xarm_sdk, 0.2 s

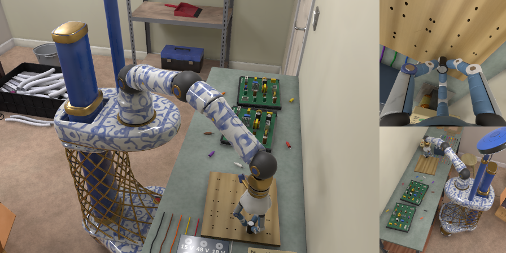R 564 -370 53, -1 0 -100, 100 7 -1, 19, tips 0 -18 146, 15 8 146, -15 9 146. Base. Camera 519 -1059 940, -17 78 -61, 98 22 0
arm.set_servo_cartesian([564.0, -370.4, 53.3, -179.2, 0.1, 93.9])
arm.set_gripper_position(113)
arm.move_thumb(0.0, -17.9, 145.7)
arm.move_index(14.6, 8.4, 146.1)
arm.move_middle(-15.3, 8.8, 145.8)
base.move(0.0, 0.0, 0.0)

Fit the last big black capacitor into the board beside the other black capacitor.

arm.set_servo_cartesian([564.1, -370.5, 64.6, -179.2, 0.1, 93.9])
arm.set_gripper_position(25)
arm.move_thumb(0.0, -11.1, 142.7)
arm.move_index(4.9, 2.9, 141.0)
arm.move_middle(-5.6, 3.4, 140.8)
base.move(0.0, 0.1, 0.0)
